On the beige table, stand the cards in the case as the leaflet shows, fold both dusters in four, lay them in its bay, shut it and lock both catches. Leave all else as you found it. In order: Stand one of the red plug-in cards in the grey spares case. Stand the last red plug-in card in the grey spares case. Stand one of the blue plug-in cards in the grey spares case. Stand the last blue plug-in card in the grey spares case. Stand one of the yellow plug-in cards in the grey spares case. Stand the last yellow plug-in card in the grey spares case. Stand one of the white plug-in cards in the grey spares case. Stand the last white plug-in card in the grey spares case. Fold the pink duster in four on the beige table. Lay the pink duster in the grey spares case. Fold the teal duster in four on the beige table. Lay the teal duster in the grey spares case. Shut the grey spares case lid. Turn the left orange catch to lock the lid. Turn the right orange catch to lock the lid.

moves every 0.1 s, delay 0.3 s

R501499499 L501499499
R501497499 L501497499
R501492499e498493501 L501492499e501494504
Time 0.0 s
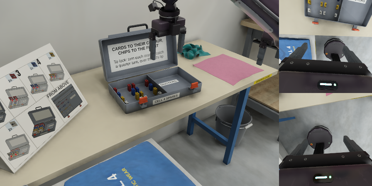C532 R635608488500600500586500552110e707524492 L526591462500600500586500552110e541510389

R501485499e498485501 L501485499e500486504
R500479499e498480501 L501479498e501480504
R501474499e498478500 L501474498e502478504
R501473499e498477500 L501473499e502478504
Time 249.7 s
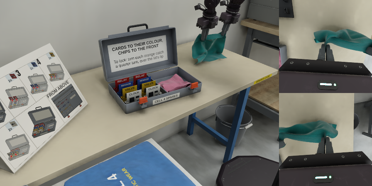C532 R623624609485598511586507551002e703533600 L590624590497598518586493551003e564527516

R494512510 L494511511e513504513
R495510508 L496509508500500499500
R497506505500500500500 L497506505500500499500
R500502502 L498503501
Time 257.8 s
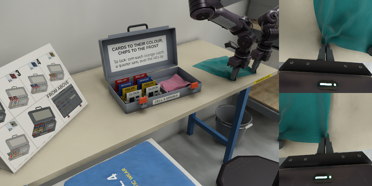C532 R655656556491599509586503551002e718560592 L622655536495599512586498552003e563555500

R503500501500500500519 L497501497500500500521
R504501502 L495501497
R504500501500500500515 L496499497500500500517
R504500501 L496499497
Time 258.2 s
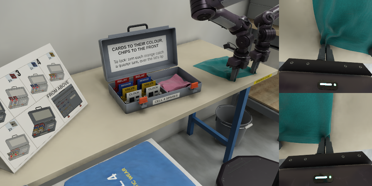C532 R656657556495600507586501551006e717560591 L622657535495600507586500552009e563556500

R504500502500500500507 L496500497500500500509
R504500502 L497500497
R504500502501500500507 L497499497500500500510
R504500501 L496499496
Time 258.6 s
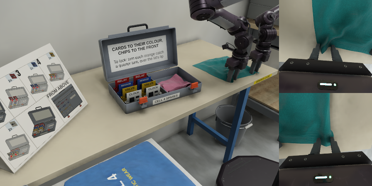C532 R657657557495600507586501551034e718560592 L619657534495600507585500552040e562555498

R504500501500500500507 L496500496500500500510
R504500501 L496500497
R504500502500500500507 L496499497500500500509
R504500502 L496499497
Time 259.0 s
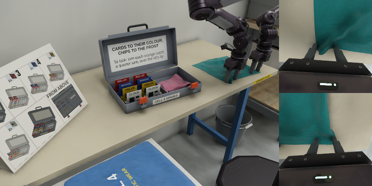C532 R659657558495600508586500551048e720559592 L618657533495600507586500552059e561555496

R504500501 L496500497
R504500501 L496500497
R504500501 L497498497
R503495501 L498494497
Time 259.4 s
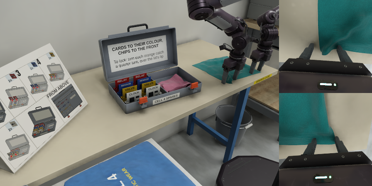C532 R660657559495600507586500551056e722559592 L616657532496600507586500552072e559554495

R502488501 L499489499
R500483503e499490505 L498484501e496490503
R500480506 L495480503
R500476508 L493476504
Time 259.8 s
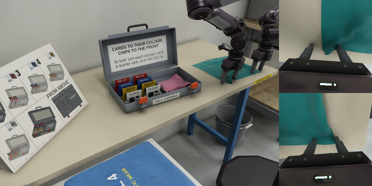C532 R661656560495600507586500551056e723558593 L614655531496600507586500552072e558552493

R500474507 L494473504
R500477507 L494476504
R500482507 L494482504
R500490504 L497491502
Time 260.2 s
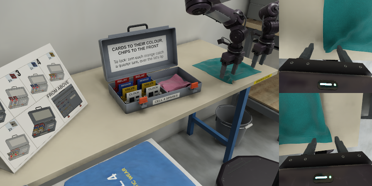C532 R661646563495600507586500551056e724552595 L612646533496600507586500552072e555547493

L500497500
hold
hold
hold
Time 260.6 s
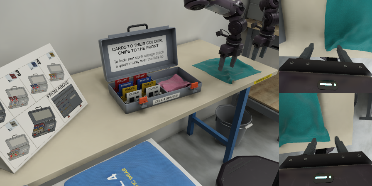C532 R661640565495600507586500551056e725550596 L610640534496600507585500552072e554544492

hold
R500500500
L501500500
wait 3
R499500500500496500500 L500501501500504500500
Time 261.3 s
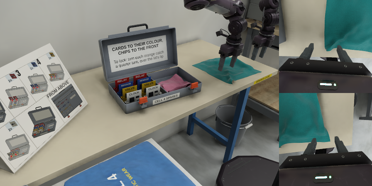C532 R661640565495600507586500551056e725550596 L610640534496600507585500552072e555544492

R498501502500492500500 L499501503500508500500
R496502504500488499500 L498502505500512501500
R495502505500485499500 L497502506499515501497
R495502505500483499500e495494503 L497502507499517500500e500494506
R495503505500483499500 L497503507499517500500
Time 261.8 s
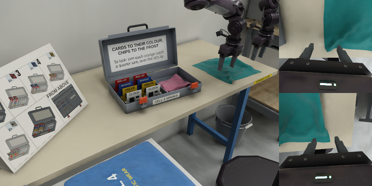C532 R660640566495600507581500558056e724550596 L609640536496600507590500544072e555544493

R495503505500483499500 L497503506499517500500
R495503505500483499500 L497502506499517500500
R495502505500483499500 L497503506499516501500
R495502505500484499503 L497503506499516501500
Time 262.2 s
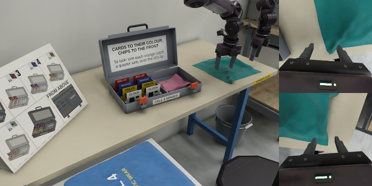C532 R657642569495600505564499577056e722548597 L608642539497600506598501520070e555542495

R495502506499484499500 L497503507499517500500
R495503505499483499500 L497502507499517500497
R495503505500483499500 L497502507499517500500
R495503505500483499500e491494502 L497502506499517500500e502495509
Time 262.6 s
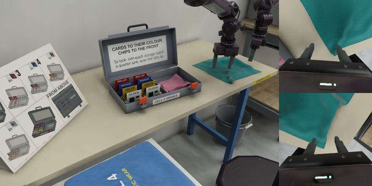C532 R655643571496600504542498591056e720547598 L606643542498600505600502494069e555541497

R495502505500483499500 L497503506499516500500e503495509
R495502506500484499500 L497503506500516501500e503496508
R495503505500484499500 L498502507500517501500
R495503505500483500500 L498502506499517500497
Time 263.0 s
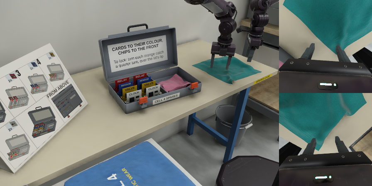C532 R652645574496600502516499599059e716545598 L604645545500600503595501468066e556539500

R495502505500483499500 L497503506499516500500
R496502506500484499500 L497503507499516500496
R495502506500484499500 L496502507499517500500
R495503505500483499500 L497502506499517501500
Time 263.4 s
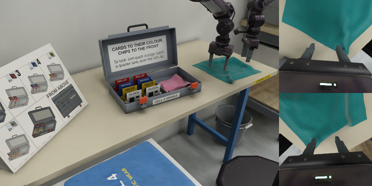C532 R650646577497600501490499600059e713544599 L603646549500600502583501445066e557538503

R495503505500483499500 L498503506499517501500
R496502505500484499500 L497502506499516500500
R496501504500487500500 L497501505500513500500
R497501502500491500500 L498501503500509500497
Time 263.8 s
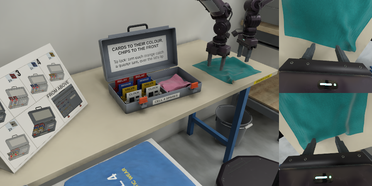C532 R647648580499600500465499594059e709543599 L601648552500600501566501425062e559537507

L500501501500504500497
R501500500500499500500 L501500500500501500497
L501499499
R501499500
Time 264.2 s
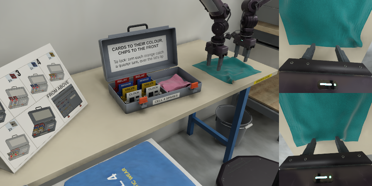C532 R645649581500600500449500586059e707542598 L600649554500600500552500414062e560537508

hold
hold
hold
R501502499 L500502499
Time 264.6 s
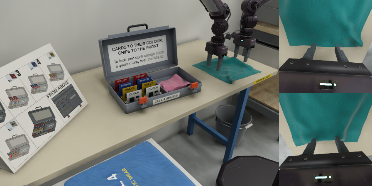C532 R645649582500600500449500586059e707542598 L600649554500600500551500414059e560537508

R501505500 L501505498e503500505
R501508500e495502499 L501507498e504502505
R501509500 L501509498
R501509500 L501510497
R501510499 L501510497
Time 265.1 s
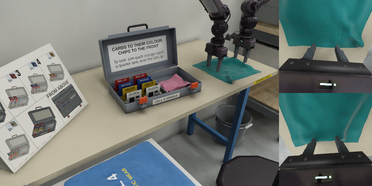C532 R645651582500600500449500586059e707543598 L600651554500600500552500414059e561537509

R501509499 L501509497
R501507500 L501507498
R501506500 L500505499
R500504499 L500504499
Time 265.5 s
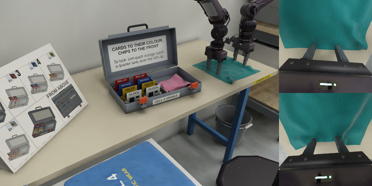C532 R646655582500600500449500586059e706545597 L600655553500600500552500414059e561540509

R500503499 L501503499
R501504499500500500496 L501502499500500501496
L500502499
R502503499 L500502499500500500496
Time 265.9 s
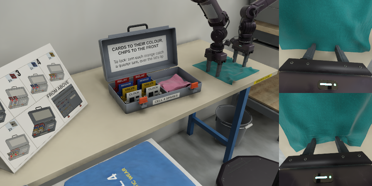C532 R645657582499600500449500586059e706546597 L600657553500600500552500414059e562541509

hold
R502503499499500499497 L500502499500500500497
R502503499499500499494 L500502499500500500494
R503503500 L499502498
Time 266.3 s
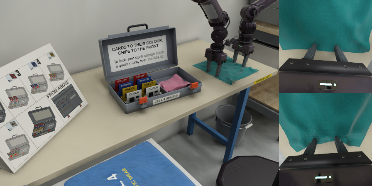C532 R645657582499600500449499586055e706546597 L600657553500600500552500414055e562541509

hold
R503503499500500499500
R503503499500500499494 L499502498500500500494
hold
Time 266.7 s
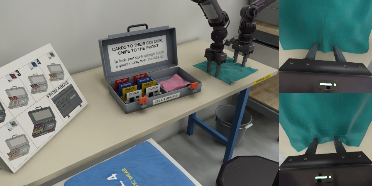C532 R645657582499600500449499586049e706546597 L600657553500600500552500414049e562541509

R504503499499500499494 L499502498500500500494
R504503500 L499502497
L499502497
L499502498499500501500
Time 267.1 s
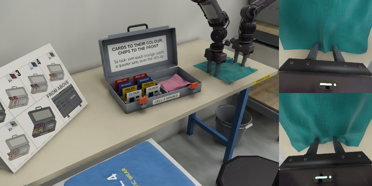C532 R646657582499600500448499586038e706546597 L600657553500600500552500414038e562541509

R504504499500500499494 L499502498499500501495
R504504500 L499502498
R504503499500500499494 L499502497500500500494
R505503499
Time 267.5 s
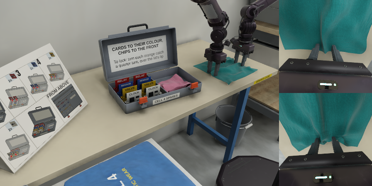C532 R646657583499600500448499586032e706546597 L600657553500600500552500414033e562541509

R504504499
R504504499499500499494 L499502497500500500495
hold
R504503499499500499494 L499502498499500501494
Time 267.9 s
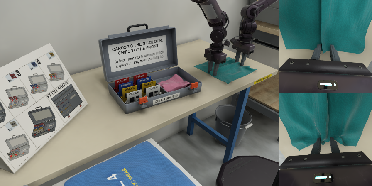C532 R646657583499600501448499586027e707546597 L599657553500600500552500414027e561541509

R505503499 L498502498
R505504500500500499491 L499502498500500500492
R505504500500500499492 L498502497500500500492
R505504500500500499494
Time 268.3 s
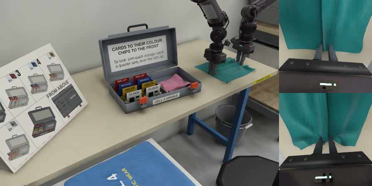C532 R646657583499600500448499586017e707545597 L599657552500600500551500414016e561541509

R505504500500501499494 L499502497499500500495
R505504500500501499494 L498502497
R505504501
R506504501 L498502496
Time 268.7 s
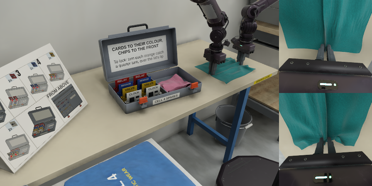C532 R647657583498600500449499586012e707545597 L599657552501600500551500414003e561541508

R506504501500500498500
L497502496
hold
hold
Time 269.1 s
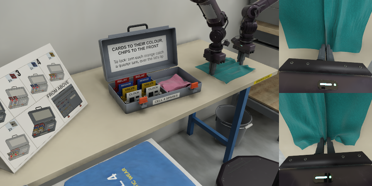C532 R647657583499600500449499586008e708545597 L599657552501600500551500414003e561541508

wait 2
R506503501 L498501497
R506502501 L498500497
R505501501 L498499498
R504500500 L499497499
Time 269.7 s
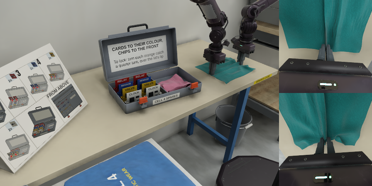C532 R647657583499600500449500586005e708545597 L599657552501600500551500414003e561541508

R504499499 L499496500
R503497499 L500495500
R502494499 L500492499
R502491499 L499489500
